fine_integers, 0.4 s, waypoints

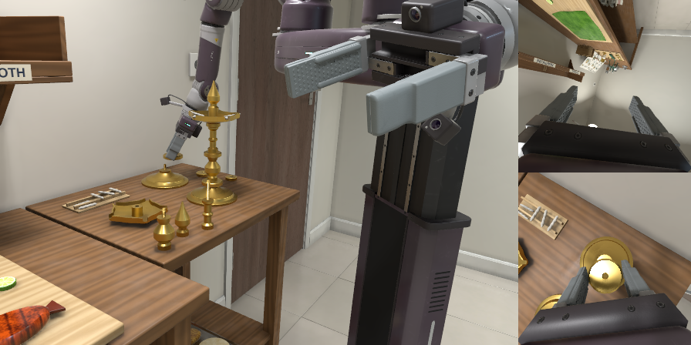R 312 -546 95, 45 -6 -89, -13 -99 0, 60. L 293 427 377, 94 13 -31, -18 98 -12, 94. Base. Camera 447 713 403, -31 -91 -28, -95 30 5
31160,-54574,9468,30179,-2008,7221,5956,29266,42738,37677,-2528,18671,39,9400,0,0,0

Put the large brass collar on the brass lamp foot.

33543,-54744,8513,30158,-1998,7249,4905,29339,42768,37645,-2544,18680,22,9400,1,3,-1
